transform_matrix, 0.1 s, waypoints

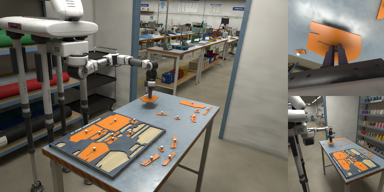R 599 324 72, 0 0 -100, 60 -80 -1, 11. Base. Camera 1305 -954 622, -48 81 -35, 85 53 6
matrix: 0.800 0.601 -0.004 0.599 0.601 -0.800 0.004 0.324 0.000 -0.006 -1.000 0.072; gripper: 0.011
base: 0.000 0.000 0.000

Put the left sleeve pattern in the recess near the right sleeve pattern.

matrix: 0.612 0.791 -0.007 0.616 0.791 -0.612 -0.006 0.270 -0.009 -0.002 -1.000 0.081; gripper: 0.000
